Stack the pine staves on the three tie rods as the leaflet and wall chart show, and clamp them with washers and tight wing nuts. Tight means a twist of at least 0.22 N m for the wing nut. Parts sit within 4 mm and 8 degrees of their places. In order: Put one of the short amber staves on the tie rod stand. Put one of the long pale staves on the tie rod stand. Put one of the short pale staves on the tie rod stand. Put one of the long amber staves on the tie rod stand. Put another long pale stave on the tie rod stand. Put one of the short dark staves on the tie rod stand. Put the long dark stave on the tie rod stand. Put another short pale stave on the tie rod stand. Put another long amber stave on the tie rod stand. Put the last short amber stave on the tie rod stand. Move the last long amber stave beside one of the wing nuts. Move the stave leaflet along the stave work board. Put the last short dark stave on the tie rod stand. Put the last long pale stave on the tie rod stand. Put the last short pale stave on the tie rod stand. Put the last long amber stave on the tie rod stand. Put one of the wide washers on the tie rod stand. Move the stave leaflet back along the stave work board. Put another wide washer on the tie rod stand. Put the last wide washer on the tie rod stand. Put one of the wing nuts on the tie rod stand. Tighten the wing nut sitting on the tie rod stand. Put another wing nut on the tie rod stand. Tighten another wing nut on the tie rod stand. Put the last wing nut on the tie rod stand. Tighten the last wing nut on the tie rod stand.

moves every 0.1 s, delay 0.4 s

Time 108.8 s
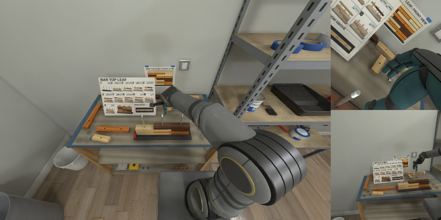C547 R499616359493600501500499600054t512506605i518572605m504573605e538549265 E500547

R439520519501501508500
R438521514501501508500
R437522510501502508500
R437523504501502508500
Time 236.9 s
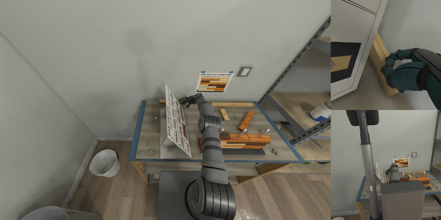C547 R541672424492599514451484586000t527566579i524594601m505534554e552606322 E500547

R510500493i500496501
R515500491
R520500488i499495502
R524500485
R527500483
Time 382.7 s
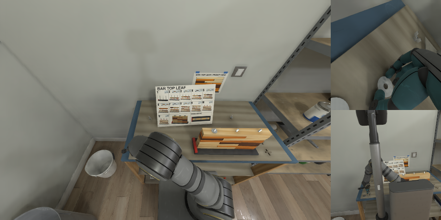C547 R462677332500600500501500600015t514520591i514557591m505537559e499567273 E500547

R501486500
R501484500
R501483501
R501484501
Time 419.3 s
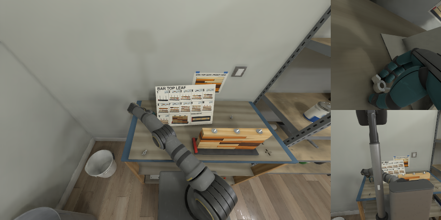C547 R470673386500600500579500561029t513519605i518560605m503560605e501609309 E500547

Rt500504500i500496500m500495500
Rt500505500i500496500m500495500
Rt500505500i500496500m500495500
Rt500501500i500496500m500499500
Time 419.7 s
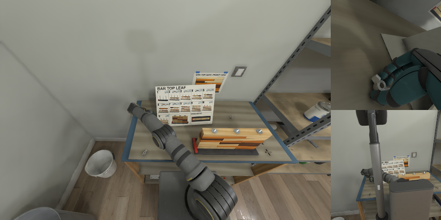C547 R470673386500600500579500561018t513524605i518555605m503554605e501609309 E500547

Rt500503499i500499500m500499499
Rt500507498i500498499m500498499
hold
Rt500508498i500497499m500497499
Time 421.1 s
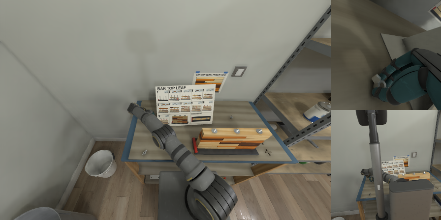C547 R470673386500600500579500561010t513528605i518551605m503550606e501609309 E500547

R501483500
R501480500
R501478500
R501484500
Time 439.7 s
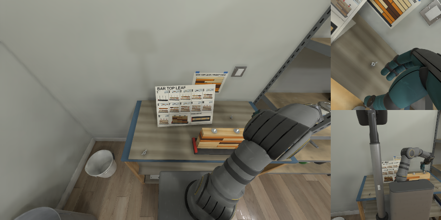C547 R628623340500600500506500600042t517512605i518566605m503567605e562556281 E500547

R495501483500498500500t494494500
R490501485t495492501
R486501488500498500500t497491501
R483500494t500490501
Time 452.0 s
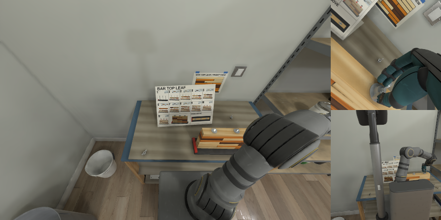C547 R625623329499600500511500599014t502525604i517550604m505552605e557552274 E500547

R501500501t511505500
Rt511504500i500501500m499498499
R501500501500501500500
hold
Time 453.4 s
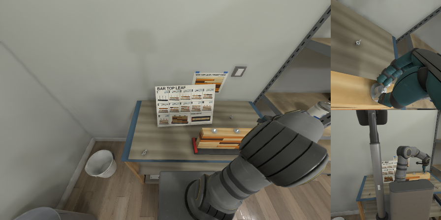C547 R625623330499600500560501580013t500526603i517549604m506554606e550549267 E500547

R503500499500507500500
Rt520501503
hold
hold
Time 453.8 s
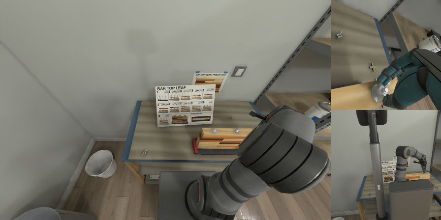C547 R625623330500600500579500562012t494527601i517549604m507554606e549549266 E500547

R503500497500491501500t519500504i500503501m498499500
R502500496499479501500t517493504i501510501m498506500
R502500495499466501500t513486503i501518501m498512500
R501499496500458500500t516482503i500518501m498514500
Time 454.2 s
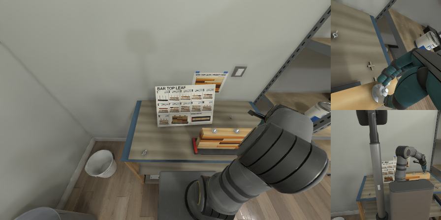C547 R625623331500600500581500559012t493527601i517549604m507553606e549549266 E500547

R502494498501463499500t516480502i500513500m498514500
R502489501502476499500t514486500m497514499
R501488502t505495500m497508499
R499492501t501500500m498502500
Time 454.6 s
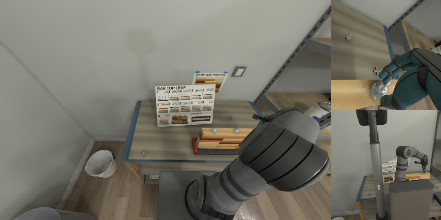C547 R625623329499600499563502578026t499522602i518562606m507558605e550549267 E500547

hold
Rm501497501
Rt499501500
hold
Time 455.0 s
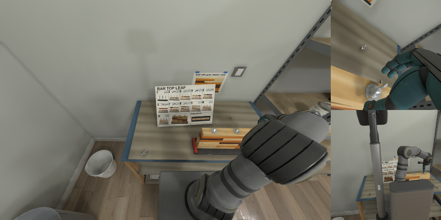C547 R625620329500600500540500592054t514506604i518571605m503573605e552550269 E500547

R500498501t500503501i500497500m500497500
R500489501t500507500i500496500m500498499
R500482501t500503500i500498500m500498500
R500483501t500506500i500496500m500497500
Rt500499500i500501500m499500500
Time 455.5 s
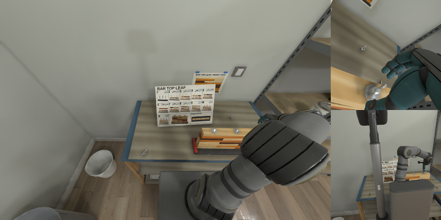C547 R625620329500600500540500592050t513508604i518570605m504570606e552550269 E500547

Ri500501500
Rm500501500
hold
hold
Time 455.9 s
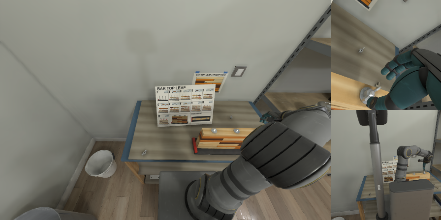C547 R625615329500600500540500592042t513513605i518567605m504567605e551550268 E500547

B500497500
B500487500
B500474500
B500461499
R504501500 B500450499
B500441499
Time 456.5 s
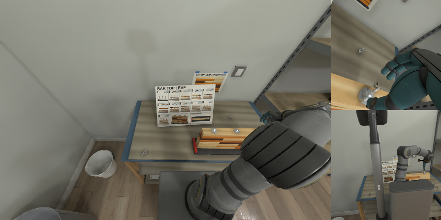C547 R625615329500600500540500592045t513511604i518568605m504568605e551550267 E500547

B500436499
B500433499
B500432499
B499434499
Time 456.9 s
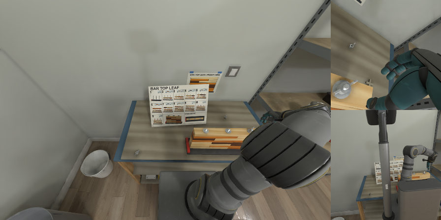C547 R625615329500600500540500592045t513511604i518568605m504568605e552550268 E500547

B499440499
B500448499
B500458499
B500471500
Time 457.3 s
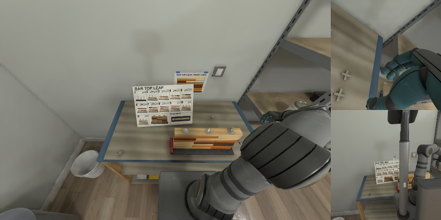C547 R625615329500600500540500592045t513511604i518568605m504568605e554550267 E500547

B500484500
hold
hold
hold
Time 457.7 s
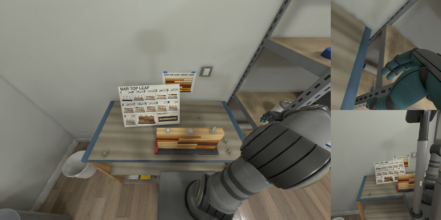C547 R625615329499600500540500592045t513511604i518568605m504568605e551550267 E500547

hold
R499501502500499500500
R492505509500496500500
R483510518500492500500
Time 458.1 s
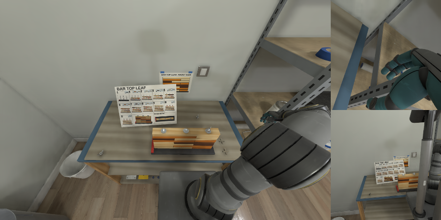C547 R625615329500600500540500592045t513511604i518568605m504568605e551550267 E500547

R472517528500485500500
R465522536500480500500
R461525540500474500500
R459527542500471500500
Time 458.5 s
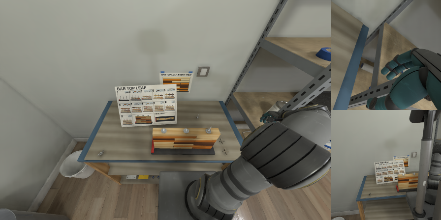C547 R624615330500600500539500592045t513511604i518568605m504568605e551550268 E500547

R458528543500469500500
R459528542500467500500
R460529542500466500500
R461529541500466500500
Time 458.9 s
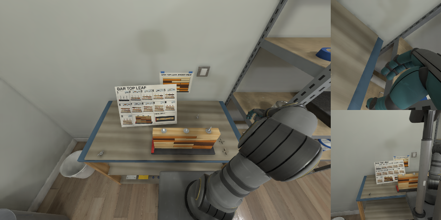C547 R612623342500600500515500599045t513511604i518568605m504568605e552551273 E500547

R461530540501466501500
R461530540501466501500
R462531540501466501500
R462532541500466500500
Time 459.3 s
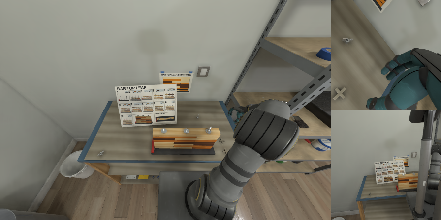C547 R600631354500600499482501598045t513511604i518568605m504568605e554554281 E500547

R462533541500467500500
R462534541501469500500
R462534540501472500500
R463534538501475500500
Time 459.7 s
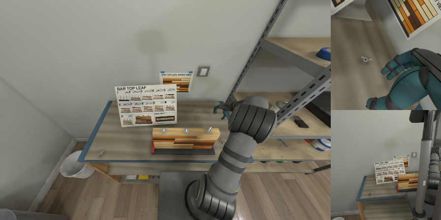C547 R587641367500600499445500584045t513511604i518568605m504568605e558561294 E500547

R469531532501481500500
R477527524501487500500
R487518514501493500500
hold
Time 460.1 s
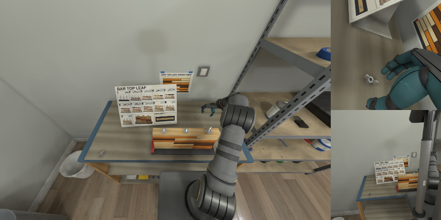C547 R573654382500600499417500555045t513511604i518568605m504568605e561579310 E500547

hold
hold
hold
hold
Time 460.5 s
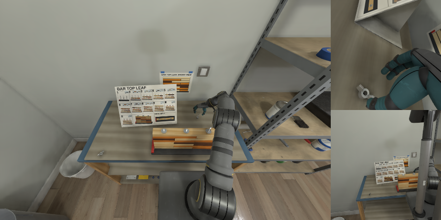C547 R565662390500600500409500542045t513511604i518568605m504568605e561588315 E500547

hold
R501499499
R502499499
hold
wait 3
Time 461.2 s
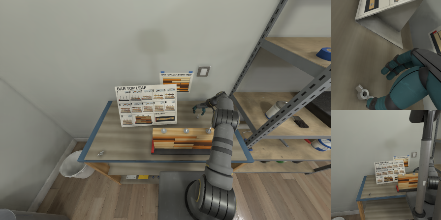C547 R565662390500600500409500541045t513511604i518568605m504568605e561588315 E500547

R501508500t500505500i500495500m500495500
R502516499
R503523499t500505500i500495500m500495500
R502525499t500504500m500499500
R501522500t501512498i500493499m500496499
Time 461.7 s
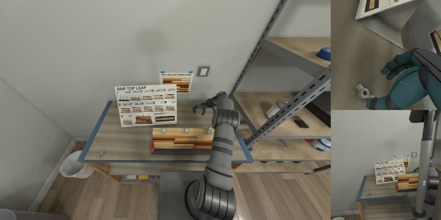C547 R566663390500600500409500541044t513511604i518568605m504567605e561588315 E500547

R500518500t500502500i500498500m500499500
R501511500t500498500i500501500
Ri500503500
R500501500
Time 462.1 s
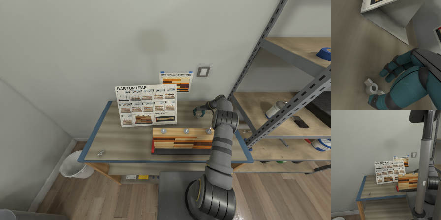C547 R566670390500600500409500541034t513517604i518563605m504563605e562591316 E500547

hold
hold
hold
hold
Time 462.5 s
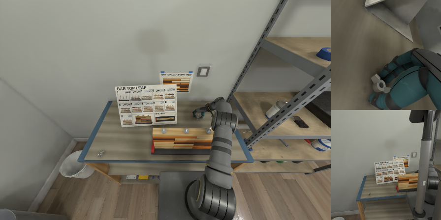C547 R567673390500600500409500541032t513517604i518562605m504562605e562594317 E500547

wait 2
Rt500505500i500496500m500495500
hold
Rt500505500i500496500m500495500
Rt500504500i500496500m500495500
Rt500504500i500496500m500495500
Ri500496500m500495500
Rt500503500i500496500m500495500
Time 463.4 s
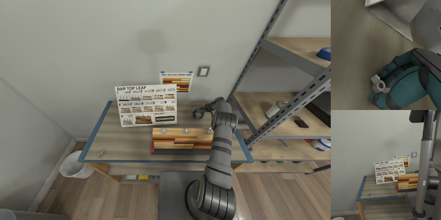C547 R566673390500600500409500541027t513520604i518560605m504558605e562594317 E500547

Rt500504500i500496500m500495500
Ri500496500m500495500
Rt500504500i500496500m500495500
Rt500501500i500499500m500499500
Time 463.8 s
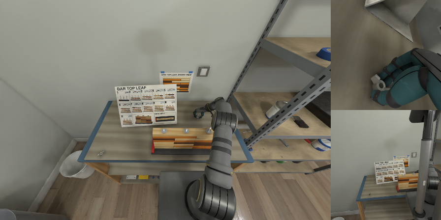C547 R566673390500600500409500541018t513524604i518555605m504553605e562594317 E500547

Rt500505498i500498499m500499498
Rt500507498
Rt500507498i500496499m500497499
hold
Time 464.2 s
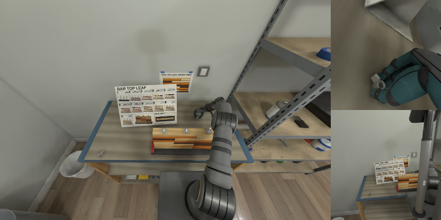C547 R566673390500600500409500541012t513526605i518551605m504548606e562594317 E500547

R500498500
R500496500i499496499
R500492500
R500489500
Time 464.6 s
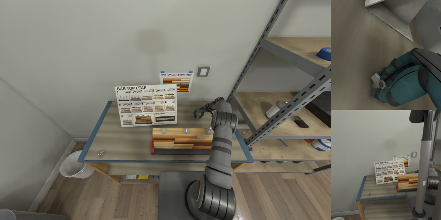C547 R566673390500600500409500541011t513527604i518551605m503549605e562594317 E500547

R500486500
R500484499
R500481500
R500479500e495491499
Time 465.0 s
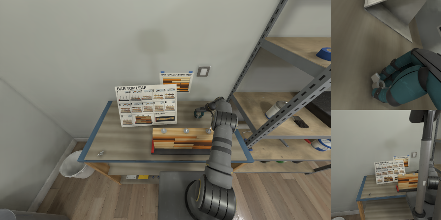C547 R566672390500600500409500541010t513527604i518551605m503548606e562594317 E500547

R500484500
hold
hold
hold
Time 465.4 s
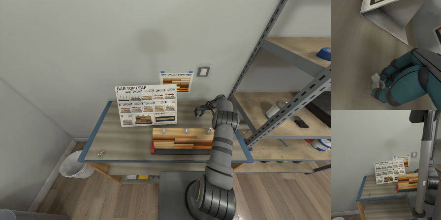C547 R566667390500600500409500541010t513527604i518551605m503548606e561590316 E500547

R500487500499504501500
R500474499499508501500
R499456499500514501500
R498446498500519500500
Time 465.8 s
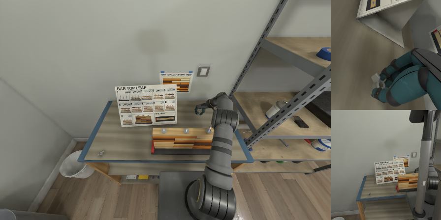C547 R566663390500600500409500541010t513527604i518551605m503548606e560589316 E500547

R496439496500524500500
R493437494500527500500
R488437490501529501500
R483439486501531501500
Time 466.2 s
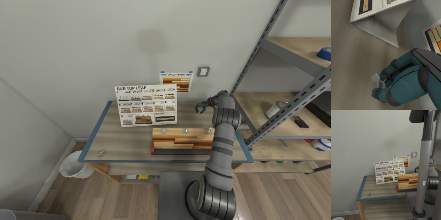C547 R566655390500600500414500551010t513527604i518551605m503548606e558580311 E500547

R475445479501532501500
R469453473500533501500
R461462467500533501500
R457470463500532500500
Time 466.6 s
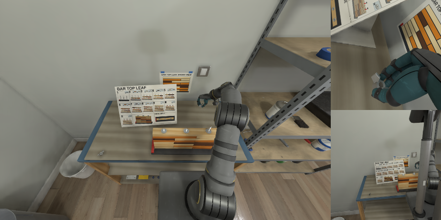C547 R564636388500600500430499572010t513527604i518551605m503548606e553568303 E500547

R455476461500531500500
R454480460500530500500
R454484460501528501500
R455489460501525501500
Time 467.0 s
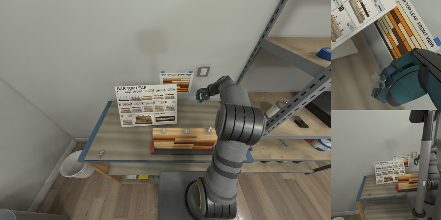C547 R555620380499600502462498592010t513527604i518551605m503548606e544554285 E500547

R461496465501521500500
R470502473500516500500
R482504484500510500500
hold
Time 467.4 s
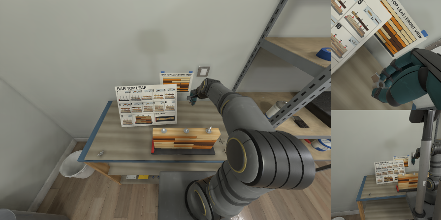C547 R539613367499600502495498600010t513527604i518551605m503548606e543548263 E500547

R498501498
hold
hold
hold
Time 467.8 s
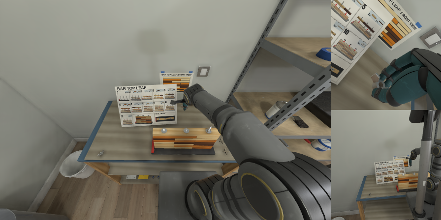C547 R528612356500600504516496599010t513527604i518551605m503547606e544548254 E500547

hold
R501500501
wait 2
R501500501 B496501500
B486504500
B471509499
B457513498
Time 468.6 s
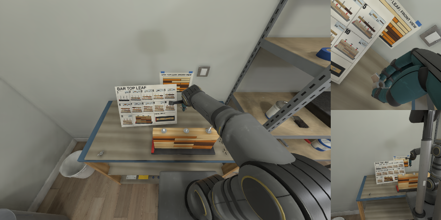C547 R527613356500600504517497599010t513527604i518551605m503547605e544548254 E500547

B447516498
B443517499
R501500500 B444517499
B451516499
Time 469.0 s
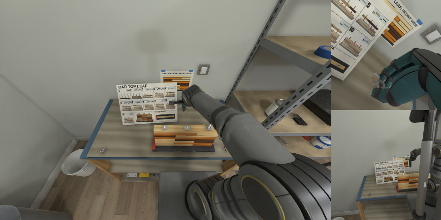C547 R527613356500600503517497599010t513527604i518551605m503547605e543548253 E500547

B462512499
B476508499
hold
hold
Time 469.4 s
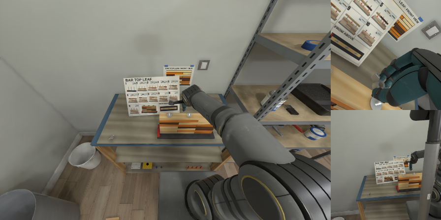C547 R528612356500600504517496599010t513527604i518551605m503547605e544548255 E500547

Rt499505499
hold
hold
hold
